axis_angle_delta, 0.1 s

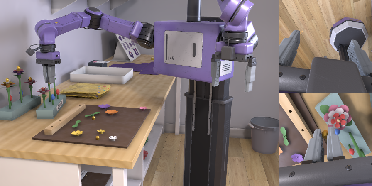R 551 -391 164, 0 1 -100, 28 -96 -1, 12. L 455 401 254, 0 0 -100, 0 -100 0, 94. Base. Camera 1353 845 484, -72 -64 -26, -67 74 0

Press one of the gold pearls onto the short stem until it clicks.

right position: 0.9 -2.5 0.3; rotation: -1.00 -0.08 -0.02 0.4; gripper: 0.7
left position: 0.0 0.0 0.0
base: 0.0 0.0 0.0
